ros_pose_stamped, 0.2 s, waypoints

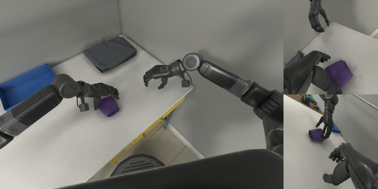R 454 -142 902, 7 20 -98, 33 92 21, 52, tips 15 13 124, 21 80 125, 4 81 126, -12 81 121, -27 83 109. L 418 100 866, 0 0 -100, -42 91 0, 96, tips 15 12 123, 21 -106 124, 4 -106 125, -13 -107 121, -28 -102 103. Base. Head -10 56. Camera 65 -13 1434, 54 -10 -83, -17 -99 0
right_pose: {position: {x: 0.4540, y: -0.1416, z: 0.9024}, orientation: {x: 0.171, y: 0.979, z: 0.106, w: 0.017}}
right_gripper: {position: 0.0519}
right_thumb: {thumb_x: 0.0151, thumb_y: 0.0134, thumb_z: 0.1243}
right_index: {index_x: 0.0209, index_y: 0.0799, index_z: 0.1253}
right_middle: {middle_x: 0.0041, middle_y: 0.0806, middle_z: 0.1256}
right_ring: {ring_x: -0.0125, ring_y: 0.0805, ring_z: 0.1213}
right_little: {little_x: -0.0273, little_y: 0.0830, little_z: 0.1092}
left_pose: {position: {x: 0.4180, y: 0.1004, z: 0.8662}, orientation: {x: 0.213, y: -0.977, z: 0.001, w: 0.002}}
left_gripper: {position: 0.0960}
left_thumb: {thumb_x: 0.0149, thumb_y: 0.0123, thumb_z: 0.1228}
left_index: {index_x: 0.0210, index_y: -0.1055, index_z: 0.1243}
left_middle: {middle_x: 0.0037, middle_y: -0.1058, middle_z: 0.1254}
left_ring: {ring_x: -0.0128, ring_y: -0.1070, ring_z: 0.1215}
left_little: {little_x: -0.0276, little_y: -0.1022, little_z: 0.1034}
base: {forward: 0.0000, left: 0.0000, turn_left: 0.000}
head: {pan: -0.173, tilt: 0.978}

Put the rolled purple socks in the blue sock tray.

right_pose: {position: {x: 0.4542, y: -0.1417, z: 0.9021}, orientation: {x: 0.171, y: 0.979, z: 0.105, w: 0.017}}
right_gripper: {position: 0.0522}
right_thumb: {thumb_x: 0.0152, thumb_y: 0.0131, thumb_z: 0.1243}
right_index: {index_x: 0.0209, index_y: 0.0803, index_z: 0.1253}
right_middle: {middle_x: 0.0041, middle_y: 0.0803, middle_z: 0.1256}
right_ring: {ring_x: -0.0124, ring_y: 0.0807, ring_z: 0.1213}
right_little: {little_x: -0.0275, little_y: 0.0824, little_z: 0.1091}
left_pose: {position: {x: 0.4217, y: 0.0986, z: 0.8462}, orientation: {x: 0.212, y: -0.977, z: 0.000, w: 0.002}}
left_thumb: {thumb_x: 0.0150, thumb_y: 0.0125, thumb_z: 0.1227}
left_index: {index_x: 0.0211, index_y: -0.1063, index_z: 0.1238}
left_middle: {middle_x: 0.0037, middle_y: -0.1059, middle_z: 0.1254}
left_ring: {ring_x: -0.0127, ring_y: -0.1069, ring_z: 0.1215}
left_little: {little_x: -0.0275, little_y: -0.1041, little_z: 0.1022}
